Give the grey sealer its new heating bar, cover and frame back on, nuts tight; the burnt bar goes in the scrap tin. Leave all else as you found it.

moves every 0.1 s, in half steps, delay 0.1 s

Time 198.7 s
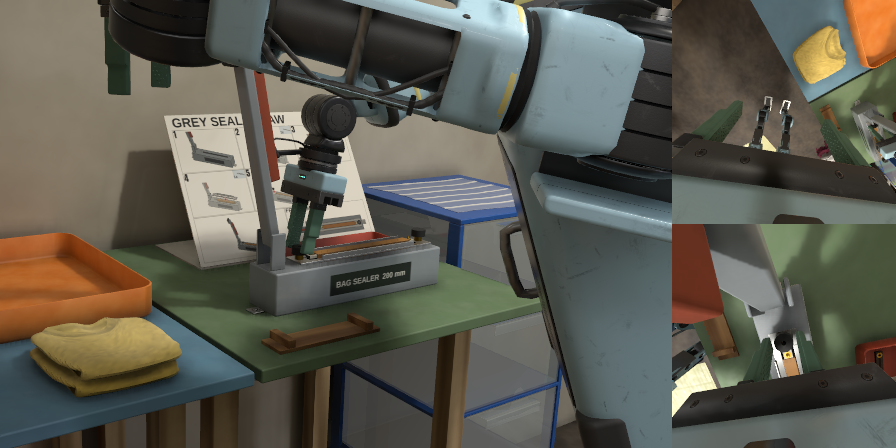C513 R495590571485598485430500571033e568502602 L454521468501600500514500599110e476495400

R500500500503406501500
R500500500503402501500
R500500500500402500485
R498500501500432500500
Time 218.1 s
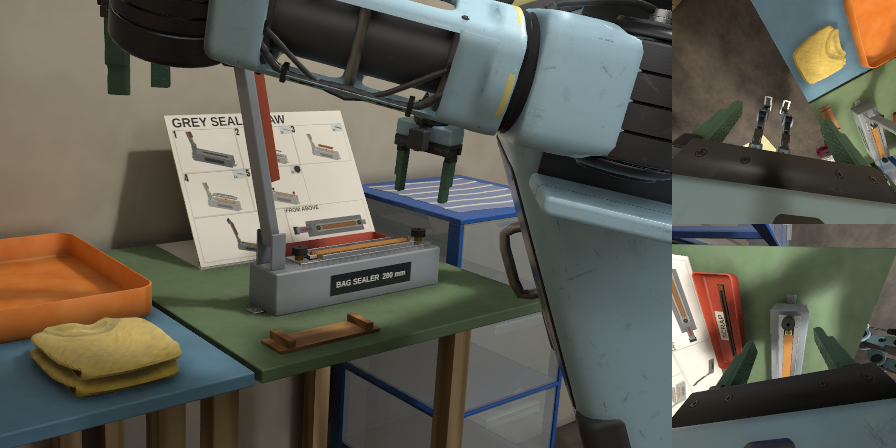C513 R547569610491599512578514439080e623536583 L454520468501600500514500599110e476495400

R497458504518500513500e512508487
R497480504511500508500e505506493
R499492503e503502496
Re502498499
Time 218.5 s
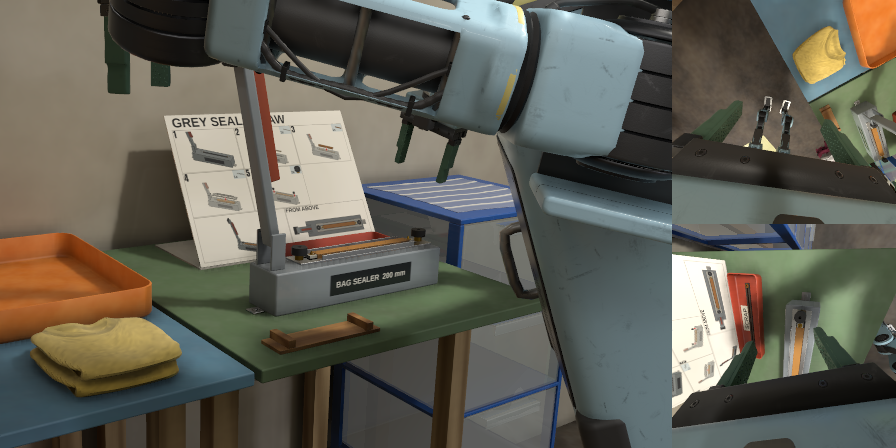C513 R546563611484597521576525441080e625537581 L454521468501600500514500599110e476495400

hold
hold
hold
hold
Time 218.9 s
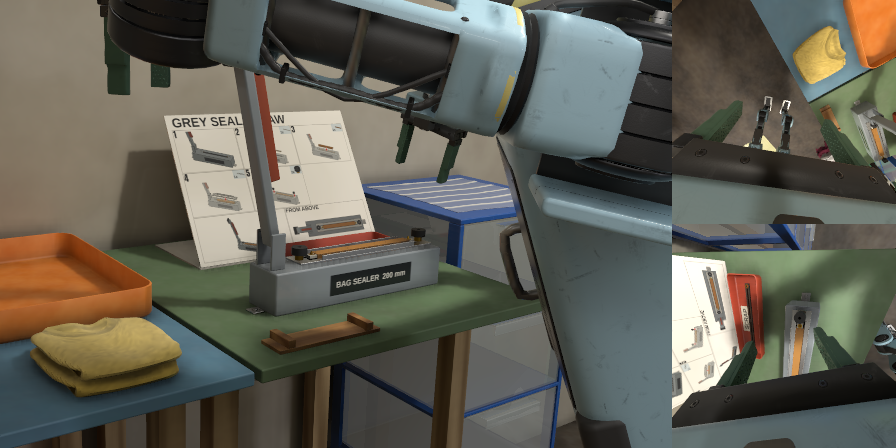C513 R546563611484597521576525441080e625537581 L454520468501600500514500599110e476495400

hold
hold
hold
hold
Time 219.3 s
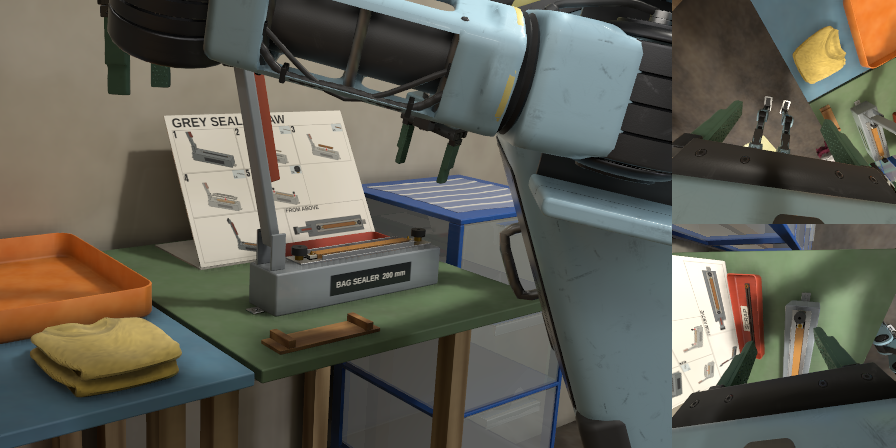C513 R546563611484597521576525441080e625537581 L454521468501600500514500599110e476495400

hold
hold
hold
hold
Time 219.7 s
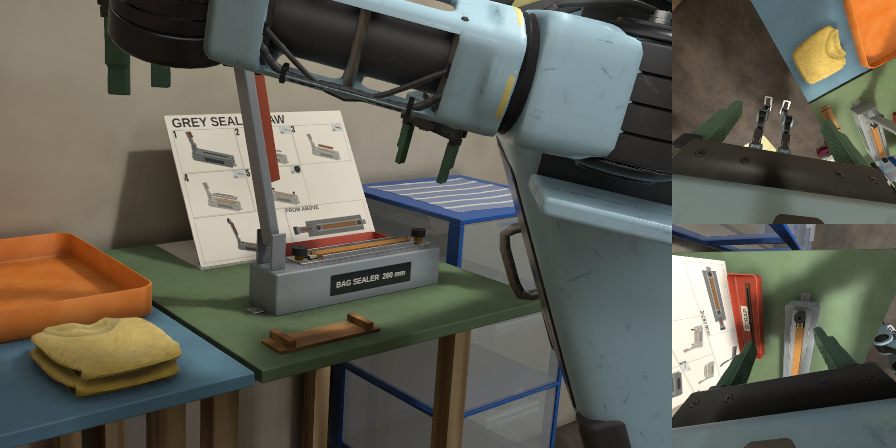C513 R546563611484597521576525441080e625537581 L454521468501600500514500599110e476495400

done
